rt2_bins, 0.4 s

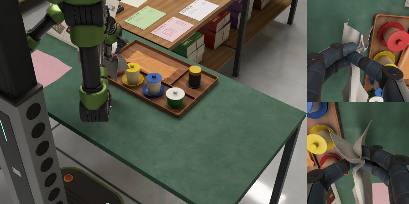R 342 -74 1012, -1 0 -100, -100 3 1, 0, tips 0 -4 140, 12 5 143, -12 7 144. L 351 92 1011, -1 0 -100, 100 -3 -1, 0, tips 0 -6 140, 12 -10 146, -12 -16 143. Base. Camera -773 -1144 2168, 58 45 -67, 61 -79 -1

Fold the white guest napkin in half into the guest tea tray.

0 159 116 141 128 128 128 255 128 128 128 128 128 128 128 128 128 159 117 141 128 128 128 255 128 128 128 128 128 128 128 128 128 128 128 128
